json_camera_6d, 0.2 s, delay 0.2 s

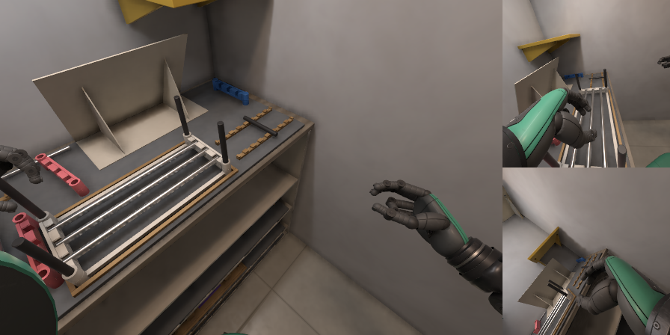R 244 59 429, -95 -23 23, 33 -69 64, 27, tips 15 26 124, 24 68 126, 6 68 126, -10 40 66, -21 40 59. L -366 37 357, 53 56 63, -35 83 -44, 35, tips 15 -22 125, 24 -72 125, 6 -72 126, -10 -40 66, -21 -39 59. Base. Head 14 43. Camera 501, -2 -69 -73
{"right": {"position": [0.244, 0.059, 0.429], "rotation": [-0.013, -0.683, -0.731, 0.326, -0.694, 0.643], "gripper": 0.027, "thumb": [0.015, 0.026, 0.124], "index": [0.024, 0.068, 0.126], "middle": [0.006, 0.068, 0.126], "ring": [-0.010, 0.040, 0.066], "little": [-0.021, 0.040, 0.059]}, "left": {"position": [-0.366, 0.037, 0.357], "rotation": [0.769, -0.010, -0.639, -0.352, 0.828, -0.437], "gripper": 0.035, "thumb": [0.015, -0.022, 0.125], "index": [0.024, -0.072, 0.125], "middle": [0.006, -0.072, 0.126], "ring": [-0.010, -0.040, 0.066], "little": [-0.021, -0.039, 0.059]}, "base": [0.000, 0.000, 0.000], "head": [0.250, 0.751]}

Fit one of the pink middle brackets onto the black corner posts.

{"right": {"position": [0.244, 0.059, 0.429], "rotation": [-0.013, -0.683, -0.730, 0.326, -0.693, 0.643], "gripper": 0.027, "thumb": [0.015, 0.026, 0.124], "index": [0.024, 0.068, 0.126], "middle": [0.007, 0.068, 0.125], "ring": [-0.010, 0.040, 0.066], "little": [-0.022, 0.040, 0.059]}, "left": {"position": [-0.462, 0.084, 0.388], "rotation": [0.813, 0.070, -0.578, -0.345, 0.857, -0.382], "gripper": 0.035, "thumb": [0.015, -0.022, 0.125], "index": [0.024, -0.072, 0.125], "middle": [0.006, -0.072, 0.126], "ring": [-0.010, -0.040, 0.066], "little": [-0.021, -0.039, 0.059]}, "base": [0.000, 0.000, 0.000], "head": [0.251, 0.750]}
